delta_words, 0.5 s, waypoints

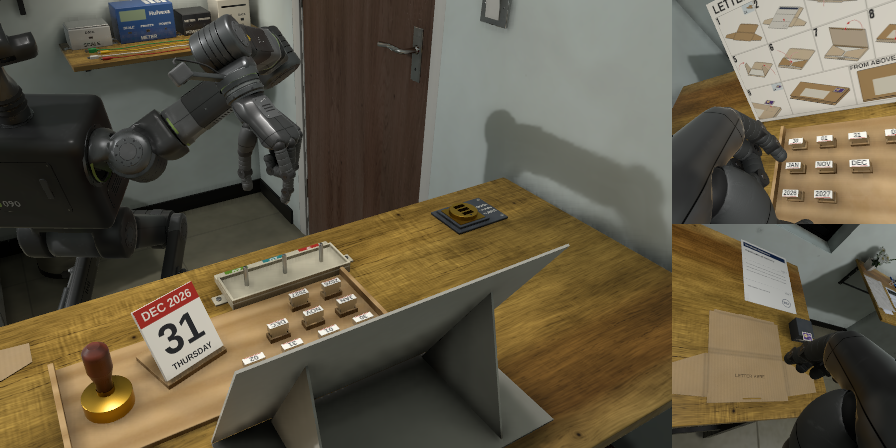R -610 332 748, 0 100 0, -2 0 -100, 96, tips 15 -12 123, 21 106 124, 4 106 125, -13 107 122, -28 104 102. L -106 428 800, -7 99 -11, -84 0 55, 37, tips 15 -11 125, 15 -82 126, 6 -43 74, -10 -40 66, -21 -39 60. Base. Camera 1475, 0 52 85, 100 0 0

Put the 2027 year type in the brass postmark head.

L right 28 down 95 near 11 tipnear 6 ccw 45 tipleft 1 close 1t500500500i499500500m500499500r500500500l500500500 B500500500
